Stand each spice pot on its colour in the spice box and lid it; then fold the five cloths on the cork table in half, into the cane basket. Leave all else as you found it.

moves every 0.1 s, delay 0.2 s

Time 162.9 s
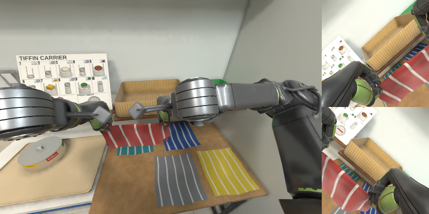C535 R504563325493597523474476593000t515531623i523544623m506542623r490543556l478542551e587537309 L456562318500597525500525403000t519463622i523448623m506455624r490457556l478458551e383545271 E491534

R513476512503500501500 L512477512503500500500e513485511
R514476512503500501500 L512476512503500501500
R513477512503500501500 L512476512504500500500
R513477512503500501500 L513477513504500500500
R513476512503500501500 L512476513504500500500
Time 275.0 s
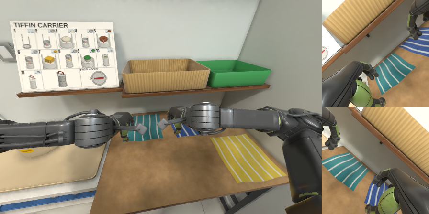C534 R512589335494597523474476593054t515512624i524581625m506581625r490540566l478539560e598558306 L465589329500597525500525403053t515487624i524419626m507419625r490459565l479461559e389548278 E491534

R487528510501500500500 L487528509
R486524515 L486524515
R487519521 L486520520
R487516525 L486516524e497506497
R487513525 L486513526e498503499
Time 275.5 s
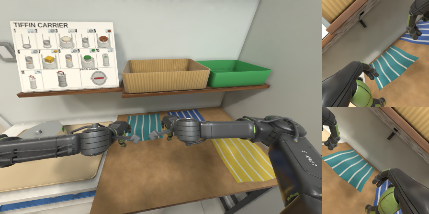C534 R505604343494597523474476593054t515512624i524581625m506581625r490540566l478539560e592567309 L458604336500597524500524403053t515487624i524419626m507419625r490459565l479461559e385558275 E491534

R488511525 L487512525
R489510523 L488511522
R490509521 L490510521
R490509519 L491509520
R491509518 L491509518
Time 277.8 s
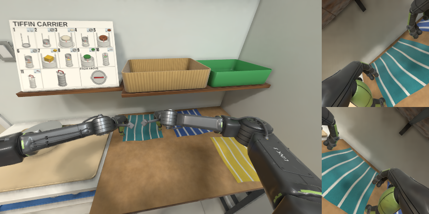C535 R494617370494598520473479594054t515512624i524581625m506581625r490540566l478539560e578572314 L447617363501598521500521402053t515487624i524419626m507419625r490459565l479461559e390561279 E491534

R497509521498500500500 L497508521498500500500
R498509521498500499500 L497509522498500500500
R498509521498500499500 L498508522498500500500
R498509519498500500500 L498508521498500500500e516501511
R498509516498500500500 L498508519498500500500
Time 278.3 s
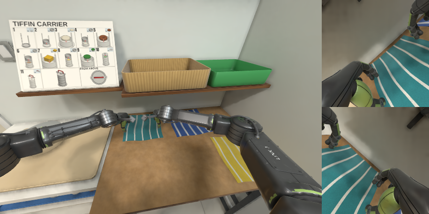C535 R493622381496599516473484595054t515512624i524581625m506581625r490540566l478539560e570572316 L445622375501599516500516401053t515487624i524419626m507419625r490459565l479461559e397564286 E491534

R498509512496500499500 L498509515496500501500
R499511508493500498500 L498512510494500501500
R499510507492500498500 L499512508493500500500
R499510505492500498500 L500511506493500500500
L501506502495500500500
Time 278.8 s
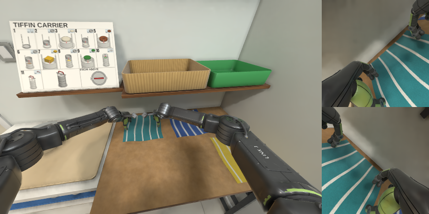C535 R492630388499600505472495596054t515512624i524581625m506581625r490540566l478539560e561573317 L444630384500600506500506400053t515487624i524419626m507419625r490459565l479461559e406566291 E491534

R501501499
L500499498
R501499499
L500500499
R500500499 L500501499
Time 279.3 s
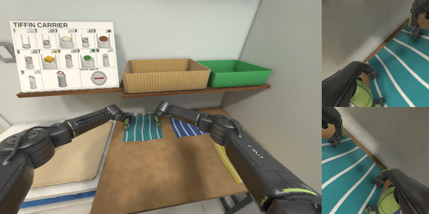C535 R491632389500600501472499596054t515512624i524581625m506581625r490540566l478539560e559574317 L444631385501600502500502400054t515488624i524419626m507419625r490459565l479461559e409567293 E491534

R500502499 L500502499
R500503499 L500503499i499499500
R501503499
R501504499 L500504498m499499501
R501504499
R501505499 Lt501499501
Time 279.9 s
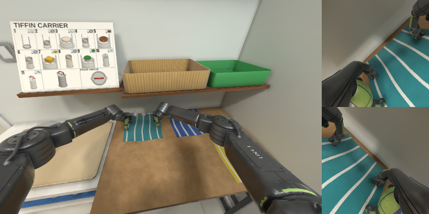C535 R491633389500600501472499596054t515512624i524581625m506581625r490540566l478539560e558574318 L444631386501600502500502400054t515488624i524419625m507419625r490459565l479461559e409567293 E491534

hold
Rt500500501 L500505499
Rm500501500 Lm500499500
hold
Lt502499500
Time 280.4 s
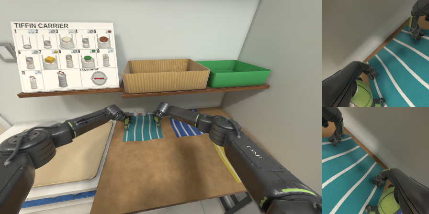C534 R491633390500600501472499596054t515512624i524581625m506581625r490540566l478539560e558575318 L444631386501600502499502400054t514488625i523418626m506419626r490459565l479461559e409567294 E491534

R501505499
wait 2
R501504499500500499500 Li501501500
R501504500498500499500 Lt502499500m500498500
L499504499499500500500
hold
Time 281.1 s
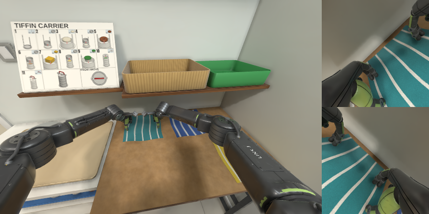C534 R491633390501600500472501596053t515513625i524581625m506581625r490540566l478539560e557574318 L444631386501600501500501400054t514488625i524419625m506419625r490459565l479461559e410567294 E491534

L500504498
Ri499502500
R501505498t501500499 L500505498
Rm500501501 Li499501500
hold
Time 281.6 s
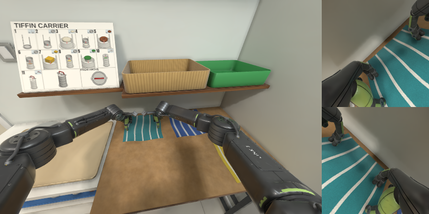C534 R491633390500600499472501596054t515512625i524580625m506581625r490540566l478539560e557574318 L444631386501600501499501400054t515488624i524418625m506418625r490459565l479461559e410567294 E491534

R501504499 Lm500499501
hold
Ri500502500 Lm501499501
Rm501502501
Rt500501501i500502501
hold
Lm500499501
Ri500503500 Lt500499500
R501505499500501500500t499500500i501503500m500502501
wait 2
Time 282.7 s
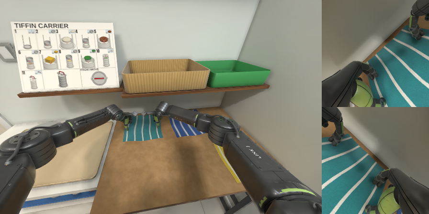C534 R491633390500600500472500596054t515512625i523581626m507581625r490540566l478539560e557574318 L444631386501600501499501400054t516488624i524419625m506419625r490459565l479461559e409568294 E491534

Ri500499500
hold
R501504499i500498499
Rt500501499m500503500 L500504498
hold
Lt499499499
hold
Rm500504501
Ri499500501 Lm500499500
Rt500502501 L500505498t500501501
R501504499
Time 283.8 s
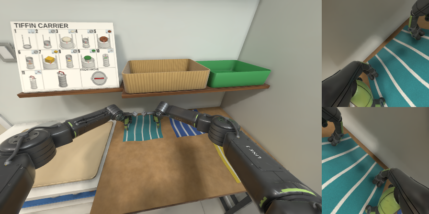C534 R491633390500600500473500596054t515512624i524581625m506581625r490540566l478539560e557574318 L444631386501600502499502400053t515487624i524419625m506419625r490459565l479461559e409567294 E491534

hold
R502505499
Rt501501500
Rt500505500i500495500m500496501 Lt500495500i500505500m500505500
R502504499m500495500
Rm500495500
Rt500505500i500494500m500494500 Li500505500m500505500
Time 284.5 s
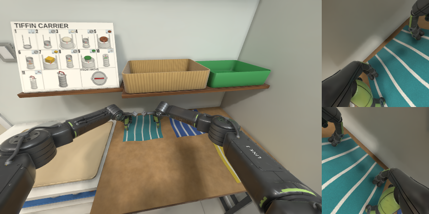C534 R491633390500600500473500596052t515513625i524580626m506582626r490540566l478539560e557574318 L444631386501600501499501400052t515487624i524420625m506420625r490459565l479461559e410568294 E491534

Ri500494500m500495500 L500505498i500505500m500505500
Ri500494500m500495500 Li500505500m500505500
Rt500505500i500493500m500494500 Lt500495500i500506500m500505500
R501505498i500493500m500494500 Lm500505500
Rt500506499i500492499m500494499 Lt500495500i500506500m500505500
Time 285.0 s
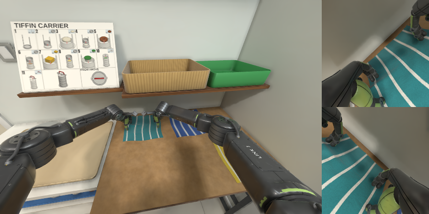C534 R491633390500600500473500596044t515515625i524573626m507574626r490540566l478539560e557574318 L444631386501600501500501400045t515485625i524423626m506427625r490459565l479461559e410568294 E491534

R501505498t500506500i500496499m500494500 Lt501500500i500506500m500505500
Rt500506500m500495500 L500504498i500507500m500505500
Rt500506499m500495500 Li500502500m500505500
Rt501507500m500495500 L501505497i499502499m500505500
Rt501503500m500495500 Lm500505500
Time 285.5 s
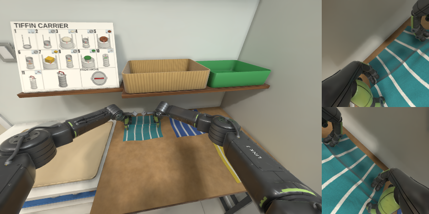C534 R491633390500600500473500596034t514518625i524569626m507566625r490540566l478539560e557574318 L444631386501600502500502400040t515485625i524426626m506433625r490459565l479461559e410568294 E491534

Rm500495500 Lm500506500
R502504499m500494500
Rm500494500 L500505498t501495500i500501500m500502499
Rm500494499 Lt501488498i500505499m499504498r500500499l500500499
R501504498m499494499 L500505497t502480497i499508499m499507497r500500497l500500497
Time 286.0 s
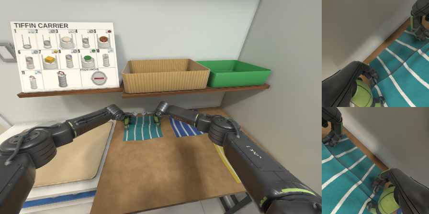C534 R491633390500600500473500596030t515519625i524568625m507560626r490540566l478539560e557574318 L444631386501600501499501400037t515485625i523427625m507439625r490459565l479461559e410568294 E491534

Rm499494500 Lt502478496i499509498m499507497
R501504499m500495500 Lt501484497i499509499m500506498r500500497
R501505499m500495500 Lt500491498i499509499m500505499r500500497l501499498
Rm500495500 Lt500494499i500508499m500505500l501499498
R501504498t500505499m500497500 Lt500495499i500508498m500506499r500500497l501499498
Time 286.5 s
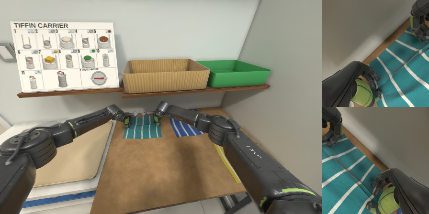C534 R491633390500600500473500596026t515519625i524568625m506552625r490540566l478539560e557574318 L444632386501600501499501400008t517463621i523434624m506446622r490459562l479461556e410568294 E491534

Rt501512498i499496499m500497498r500500499l501500499 L499505497t500495499i500508499m500506499l500500498
Rt501519496i499493498m499495496r500500497l501500497 L500505498t500494499i499507499m500506499r500499497l500500498
Rt502522495i499491498m499493496 Lt500494498i499505499m500506498l500500498
Ri499492498m499494497r500500497 Lt500492498i499505499m499507498l500499498
R501503499t501512497i499494499m500494498r500500497l501500498 L500505497i500505499m499508497r499499498
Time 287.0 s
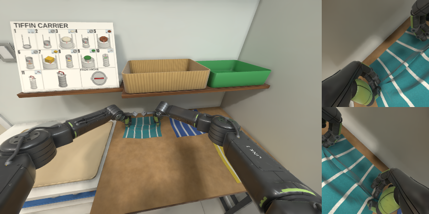C534 R491633390500600500473500596009t515531623i523564624m506546623r490540564l479539558e557574318 L444632386501600501499501400000t517460621i523443623m506450623r490459558l479460553e410568294 E491534

R501504499i499495499m499493497l501501498
R501504499t501512497i500497500m499492497r500500497l501501498 Lt500491497i500505499m500508497r499499499l500499499
Rt501513496i500497500m499491497r500501497l500500498
Rl500500498 Lm499508497r500499500
Rt501514495i500497499m501492496r500501497l500500498 Lt500490497i499505499m498509497
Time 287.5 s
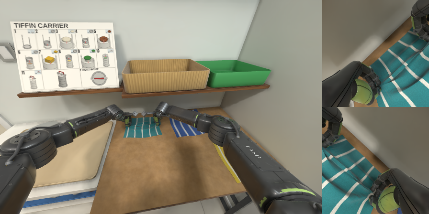C534 R491634390500600500473500596001t516535623i522556623m504546624r490540560l479540554e557574318 L444632386501600501499501400000t517459622i523446624m507452624r490458556l478458551e410568294 E491534

Rl500501498 Li499505498
Rr500501498 L499505497t499491497
Rl500501499 Li499505498m501506497
Rr499502499l500501499 Lt499492497
Li499506498
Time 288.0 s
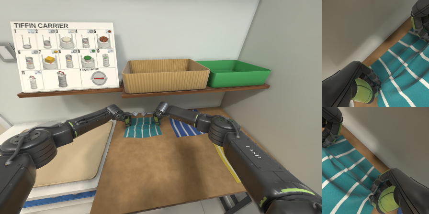C534 R491633390500600500473500596000t516535623i523555623m503545624r490541557l478541552e557574318 L444632386501600501499501400000t518456621i523446624m504456623r490457556l478458551e410568294 E491534

Lt499492497
hold
hold
Li499507498
hold
Lt499491497
hold
hold
Li498507497
Lt499491496
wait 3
R502502499 L500503497500500501500
R502500498501500500500 L500501497501500501500
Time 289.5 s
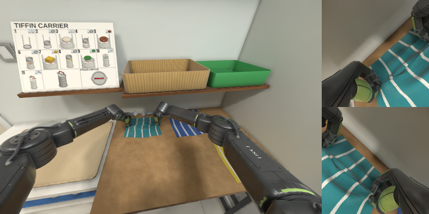C534 R491633390500600500473500596000t516535623i523555623m503545624r490543556l478542551e557574318 L444631386501600501500501400000t518455622i524447624m506458623r490457556l478458551e410568294 E491534

R501498498502500500500 L500499497502500500500
R502495498503500501500 L500496496502500500500
R502493497 L500494496502499501500
R501492497502500501500t500513496 L501492497502500501500t499491496
R500492498503500501500 L501492498503500500500
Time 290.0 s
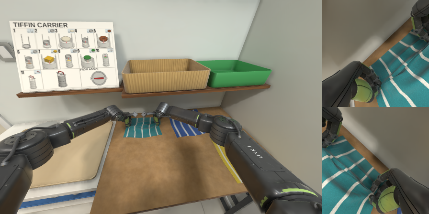C535 R492632389499600502473497596000t517537622i523555623m503545624r490543556l478542551e560574317 L444631385500600504500504400000t518455622i523447624m506459622r490457556l478458551e407567292 E491534

R501493498 L500493498
R501494498502500500500 L500493498502500500500
R500494499502500500500 L500494499502500501500
R500496499 L500496499
hold
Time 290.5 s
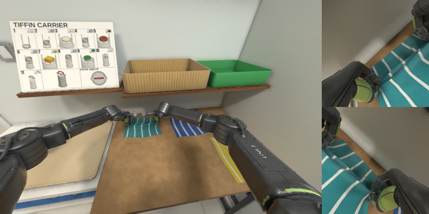C535 R492629388499600507473493596000t518540622i523555623m503545624r490543556l478542551e562573317 L444627384500600508500508400000t517455621i524447624m505461621r490457556l478458551e405566291 E491534

hold
hold
hold
hold
R501495496503500501500 L501496496503500500500
R501491494506499502500 L501493493506500500500
